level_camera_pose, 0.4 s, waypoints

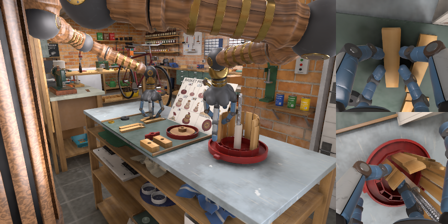R 224 299 928, 14 94 31, 92 0 -40, 8, tips 0 -14 178, 115 0 177, 0 14 178, -117 0 176. L -112 412 1394, 1 100 0, 100 -1 -4, 41, tips 0 31 177, 29 -3 177, 3 -29 177, -29 3 177. Base. Camera 439, 0 27 96, 100 2 0
R556575482514594531592500460008t500500500i500500500m500500500r500500500 L472603598501600500600499496041t500500500i500500500m500500500r500500500 B500500500

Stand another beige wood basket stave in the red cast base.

R556575482514594531592500460000t500503498m500495498 L472598598502600499600498498026t500491496i487510494m493512495r512492495
